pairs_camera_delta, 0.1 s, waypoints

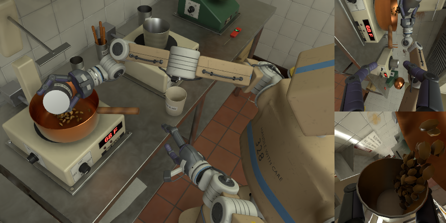R -356 -31 849, -74 50 -44, 36 86 37, 42, tips 0 -31 145, 0 28 145. L -1 76 823, -52 -47 71, -10 -79 -60, 60, tips 0 38 146, 0 -38 147. Camera 961, 7 -65 -76

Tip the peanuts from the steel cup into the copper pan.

R: position x=-1 y=-4 z=+6 rotation rx=-8.1 ry=+3.5 rz=-3.5 grip=-15 thumb thumb_x=+0 thumb_y=+13 thumb_z=-3 index index_x=+0 index_y=-21 index_z=-6 | L: position x=+0 y=+0 z=+0 grip=+1 thumb thumb_x=+0 thumb_y=+0 thumb_z=+0 index index_x=+0 index_y=+0 index_z=+0
